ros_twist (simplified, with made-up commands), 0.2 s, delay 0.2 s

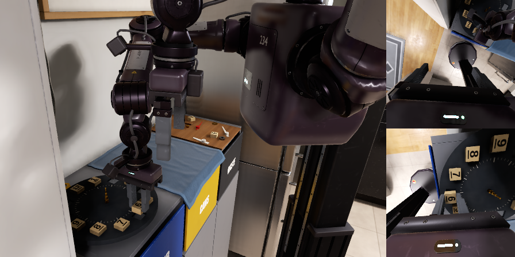R 396 -2 71, 0 0 -100, 84 -55 0, 27. L 329 161 341, 0 0 -100, -28 -96 0, 110. Base. Camera 365 605 553, -14 -90 -40, -99 14 5

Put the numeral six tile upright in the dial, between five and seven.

right_twist: {linear: {x: 0.000, y: 0.000, z: 0.000}, angular: {x: 0.00, y: 0.00, z: 0.00}}
right_gripper: {position: 0.017}
left_twist: {linear: {x: 0.000, y: 0.002, z: 0.000}, angular: {x: 0.00, y: 0.00, z: 0.00}}
left_gripper: {position: 0.110}
cmd_vel: {linear: {x: 0.000, y: 0.000}, angular: {z: 0.00}}
